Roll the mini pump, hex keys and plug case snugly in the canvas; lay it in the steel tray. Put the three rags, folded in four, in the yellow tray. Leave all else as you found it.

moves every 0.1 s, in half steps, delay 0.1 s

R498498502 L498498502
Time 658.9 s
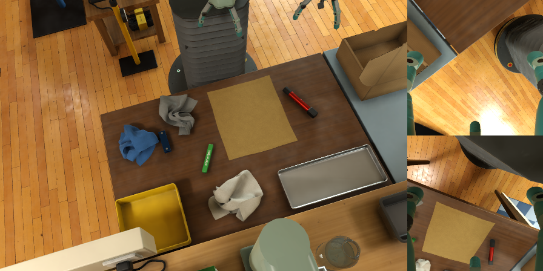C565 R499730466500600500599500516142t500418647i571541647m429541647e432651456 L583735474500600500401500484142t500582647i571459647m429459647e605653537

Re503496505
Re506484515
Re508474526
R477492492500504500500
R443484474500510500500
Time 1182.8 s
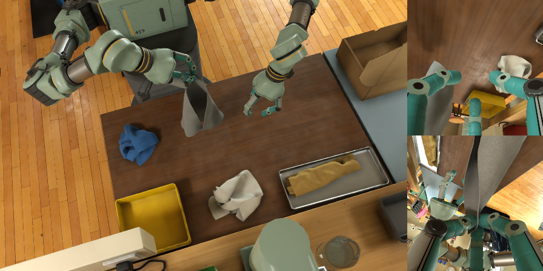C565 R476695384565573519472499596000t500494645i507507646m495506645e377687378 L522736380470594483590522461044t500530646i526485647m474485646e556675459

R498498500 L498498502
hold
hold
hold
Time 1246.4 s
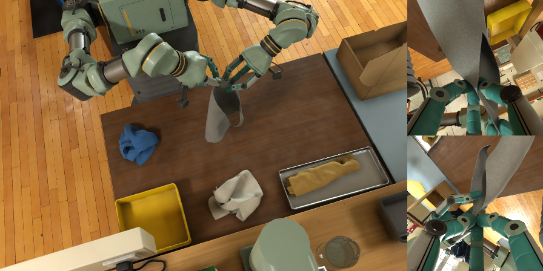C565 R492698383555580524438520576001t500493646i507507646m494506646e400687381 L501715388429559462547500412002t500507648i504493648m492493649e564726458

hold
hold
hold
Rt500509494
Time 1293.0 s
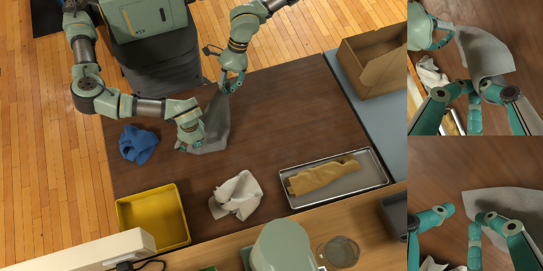C565 R470775369499600501586500551021t500460647i508504647m493504647e401702378 L498741402475589462466529590000t500507648i504494647m493496648e566687471

R502534512e512518502
R502532511
R501524506
hold
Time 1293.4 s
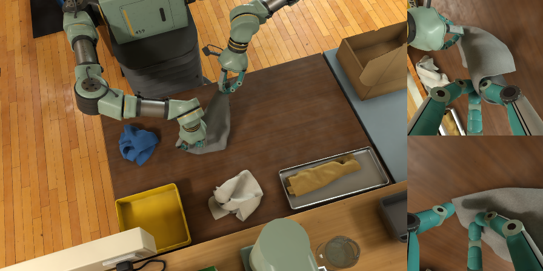C565 R470781371499600501590501544021t500460647i508504647m493504647e403704378 L498741402475589462466529590000t500507648i504494647m493496648e566687471

hold
hold
hold
R499504504
R499510506
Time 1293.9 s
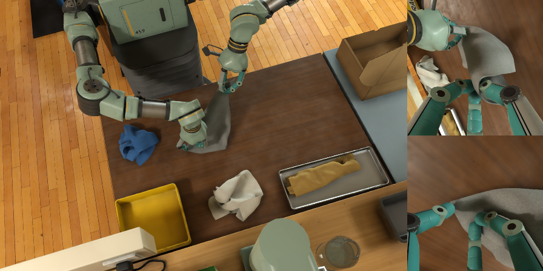C565 R471783371499600501590501544021t500460647i508504647m493504647e403705378 L498741402475589462466529590000t500507648i504494647m493496648e566687471

R501516508
R501518508
hold
hold
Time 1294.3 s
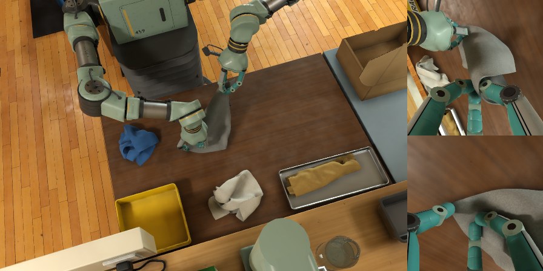C565 R471785372499600501590500544021t500460647i508504647m493504647e404706378 L498741402475589462466529590000t500507648i504494647m493496648e566687471

hold
Ri500501500
hold
hold
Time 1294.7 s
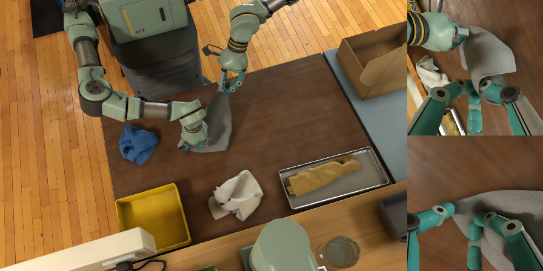C565 R471785373499600500590500544020t500460647i507503646m493503646e404707378 L498741402475589462466529590000t500507648i504494647m493496648e566687471

hold
Rm500501500
hold
Rt500512501i495498497m505498497
Rt500510502
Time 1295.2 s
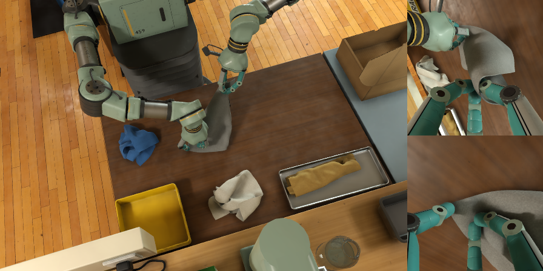C565 R471785373499600500590501544021t500460647i507503646m493503646e404707378 L498741402475589462466529590000t500507648i504494647m493496648e566687471

Rt500512501
R498504502t500514498m504499497
Rt500516497
Rt500515497
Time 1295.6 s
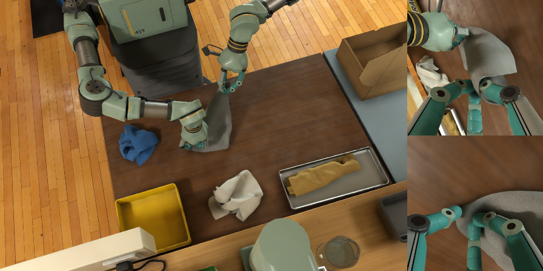C565 R471785372499600500590501544011t500473648i506502645m494502645e404706379 L498741402475589462466529590000t500507648i504494647m493496648e566687471

Rt500514497
R496502501500500498500t500514496
Rt500515495
Rt500516494
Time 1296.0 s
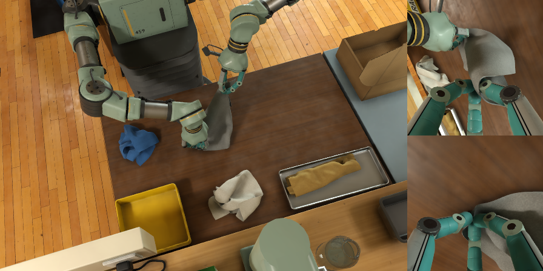C565 R471786372499600500590501544001t500488646i505503645m494503645e404707378 L498741402475589462466529590000t500507648i504494647m493496648e566687471

Rt500515493
hold
hold
hold
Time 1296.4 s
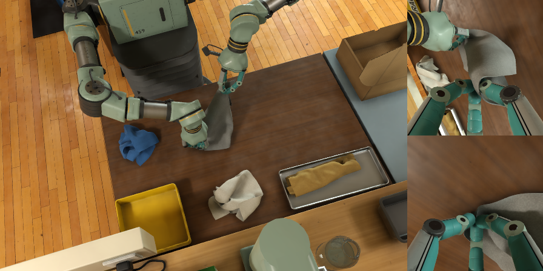C565 R471786372499600500590500544001t500491646i505506645m494506645e404707378 L498741402475589462466529590000t500507648i504494647m493496648e566687471

R497502504
R499498504
R499492504
R501484504
R501476504i497495497
R501472506
R499470506
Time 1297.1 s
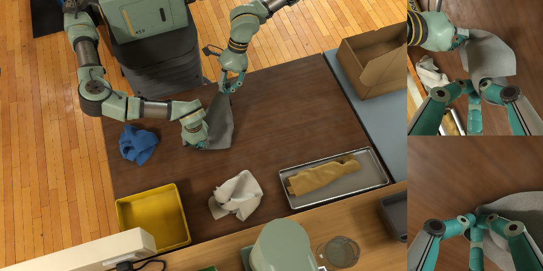C565 R472784373499600500590500544001t500492646i505507646m494506645e404706379 L499741402475589462466529590000t500507648i504494647m493496648e566687471

R499470506
R501470504
R501476504
hold
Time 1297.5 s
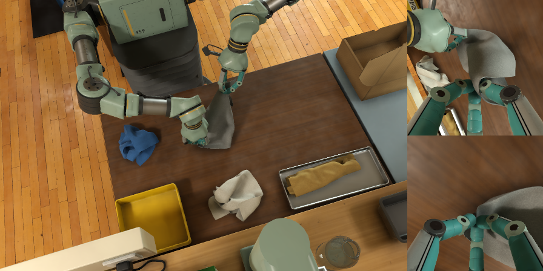C565 R472780373500600500590500544001t500493645i505507645m494507645e404703379 L498741402475589462466529590000t500507648i504494647m493496648e566687471

R500490502
hold
hold
hold
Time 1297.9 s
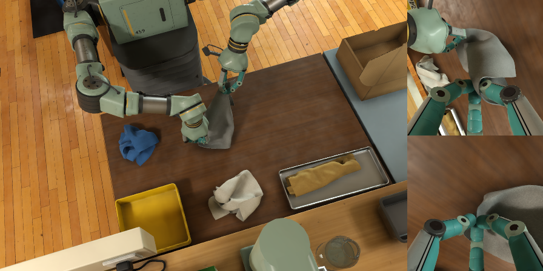C565 R472778374500600500590500544001t500493645i505507645m494507645e404702379 L498741402475589462466529590000t500507648i504494647m493496648e566687471

hold
hold
hold
hold
hold
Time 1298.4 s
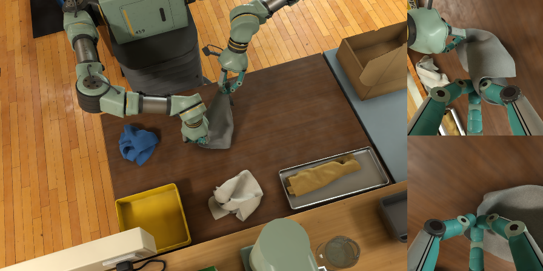C565 R472778374500600500590500544001t500493645i505507645m494507645e404702379 L498741402475589462466529590000t500507648i504494647m493496648e566687471

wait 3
R496494499 L500496500498502500500
R493480495500502498500 L507490493497512495500
R490462488501506494500 L515484484495522491500
R487448484501508492500 L522478477494532487500
R485442479499510492500 L525476474492536487500
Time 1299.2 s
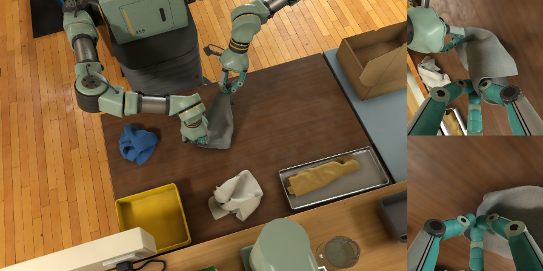C565 R472776373500600501590499543001t500493645i505507645m494507645e403701379 L500740401475589462471531591000t500507648i504494647m493496648e566687471

R485440479499510492500 L527474472490538486500
R485440479499508492500 L527474472490538486500
R485440481501508492500 L529474472490538484500
R485440479501508492500 L529474472492538485500
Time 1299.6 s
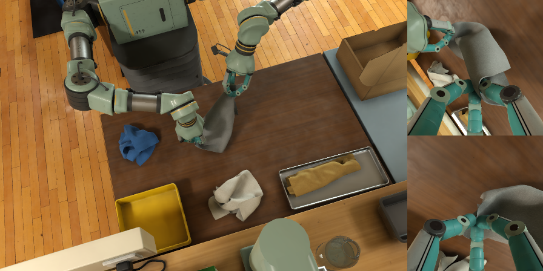C565 R470768369505600500592495538001t500493645i505507645m494507645e398696378 L504737397473589463491536593000t500507648i504494647m493496648e566688471

R485438479502510490500 L527474470492538485500
R485438479502510490500 L527474470492538485500
R486438477499510492500 L527474472490538484500
R485440479499508492500 L527474472490538484500
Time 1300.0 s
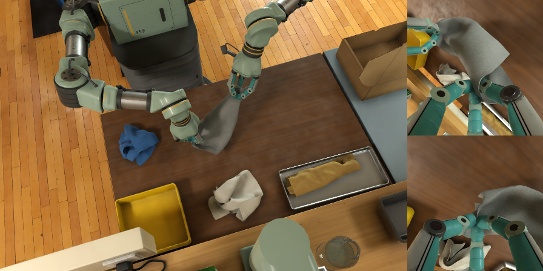C565 R469759366510600501594491534001t500493645i505507645m494507645e394691378 L509733392473590465513540591000t500507648i503494647m493496648e565689469

R485440479499508492500 L529472472490538484500
R485440479499508492500 L527474472490538484500
R487446480501506494500 L525478472492536487500
R489450480 L521484469492534488500
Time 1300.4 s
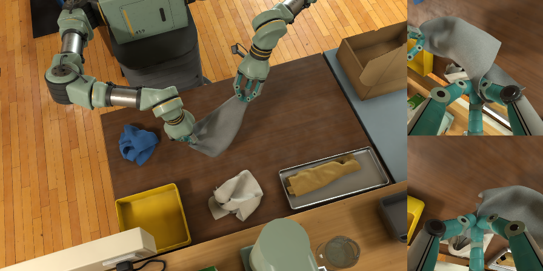C565 R467750363514599500595487530001t500493645i505507645m494507645e390687379 L513730387473590466534542584000t500507648i503494647m493496648e565689467

R493454483500502498500 L521490469492532488500
R495456481 L519492469492532488500
R495458483 L519494469492532488500
R493458481 L519492471492532488500
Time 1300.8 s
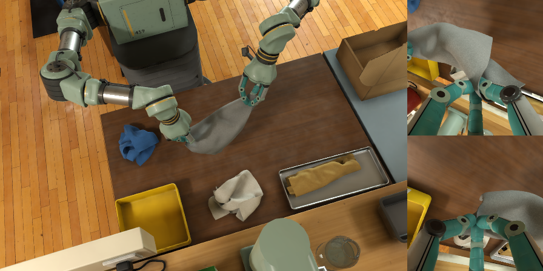C565 R466743359515599500595485528001t500493645i506507645m494507645e389684380 L517728382473590467551543574000t500507648i503494647m493497648e564690464

R493458483 L519492471494532489500
R493458481 L519492471494532489500
R493458483 L519492469494532489500e485500467
R493458481 L519492469492532488500
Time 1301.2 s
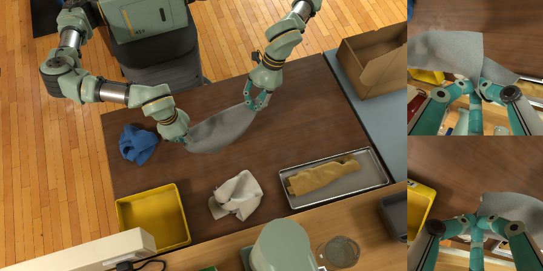C565 R465737356515599500595485528001t500493645i506507645m494507645e390682381 L520727377472591468566542563000t500507648i502494647m493497648e562690460

R493458483 L519492469492532488500
R493458483 L517492470492532488500
R493458483 L519492471492532488500
R495460483 L517494470493530491500
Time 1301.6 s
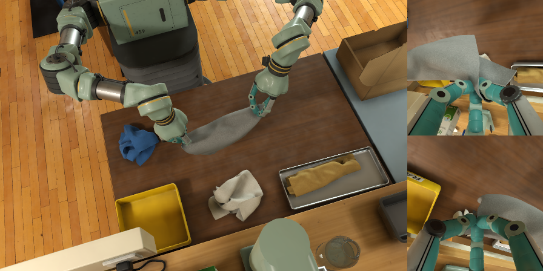C565 R465731353515599500595485528001t500493645i506507645m494507645e391679382 L524726372472591470578540548000t500507648i502494646m492497648e561691456

R494470487 L512494480495522493500
hold
R496492499 L501496496
hold
